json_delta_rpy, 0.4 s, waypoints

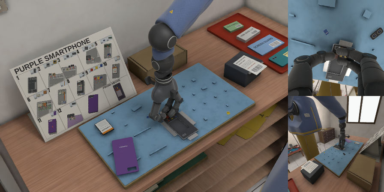R 652 10 41, 0 0 -100, 7 -100 0, 2, tips 0 -13 158, 15 9 159, -15 13 160. Camera -46 645 1034, 58 -45 -68, -67 -74 -8

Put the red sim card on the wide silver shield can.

{"arm": {"position": {"x": -0.2, "y": 1.4, "z": -9.6}, "rotation": {"roll": 0.1, "pitch": 0.1, "yaw": 2.8}, "grip": 0.00, "thumb": {"thumb_x": 0.0, "thumb_y": 1.7, "thumb_z": -1.0}, "index": {"index_x": 0.0, "index_y": 0.1, "index_z": -0.1}, "middle": {"middle_x": 0.0, "middle_y": -3.5, "middle_z": -1.6}}}
